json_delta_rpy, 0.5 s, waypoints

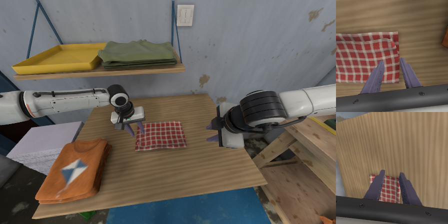R 413 -209 993, 43 0 -90, -89 19 -42, 39. L 520 113 899, 13 -7 -99, -10 99 -9, 42. Base. Head -6 43. Camera 153 -8 1376, 73 -7 -68, -10 -100 0

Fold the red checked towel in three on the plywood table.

{"right": {"position": {"x": -4.1, "y": -4.6, "z": 3.5}, "rotation": {"roll": -0.7, "pitch": 0.1, "yaw": 0.9}}, "left": {"position": {"x": 2.0, "y": 0.6, "z": -3.0}, "rotation": {"roll": 0.9, "pitch": 1.0, "yaw": -5.6}}, "base": {"forward": 0.1, "left": 0.0, "turn_left": 0.0}}
